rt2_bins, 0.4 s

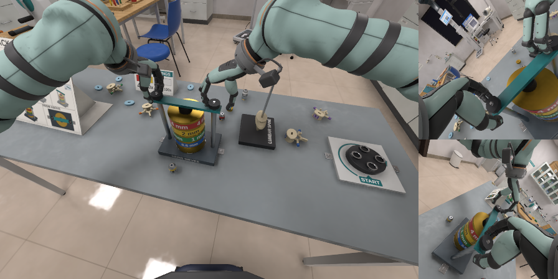R 540 -23 216, 0 0 -100, 33 94 0, 44, tips 14 14 105, 19 69 106, 5 72 106. L 583 147 216, 0 0 -100, -97 24 0, 39, tips 12 -14 104, 17 -65 105, 3 -65 105. Base. Head 0 36. Camera 218 2 478, 62 0 -78, 0 -100 0

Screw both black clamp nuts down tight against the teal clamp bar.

0 137 154 127 128 128 132 135 128 128 128 128 128 128 128 128 128 129 128 127 128 128 128 133 128 128 128 128 128 128 128 128 128 128 128 128 128 128
